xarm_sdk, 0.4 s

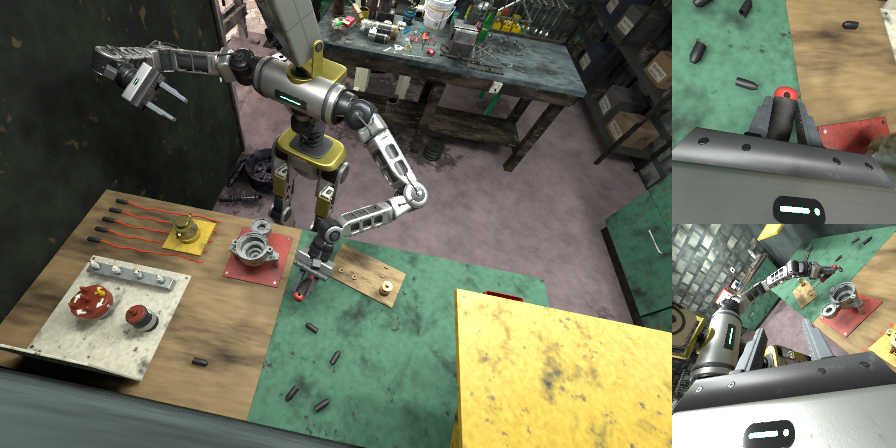R 369 -203 419, -8 94 -33, 86 -10 -50, 50. L 541 307 99, 68 -2 -73, 0 -100 4, 32. Base. Camera 835 490 996, -52 -19 -83, -47 88 9
right.set_servo_cartesian([369.4, -203.1, 419.3, -123.4, -53.3, 32.7])
right.set_gripper_position(388)
left.set_servo_cartesian([540.9, 306.6, 98.9, 177.2, -43.0, 2.1])
left.set_gripper_position(244)
base.move(0.0, 0.0, 0.0)

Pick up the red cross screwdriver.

right.set_servo_cartesian([377.5, -175.6, 410.1, -117.0, -42.7, 26.1])
left.set_servo_cartesian([536.1, 240.7, 148.0, 175.4, -50.9, -11.8])
left.set_gripper_position(167)
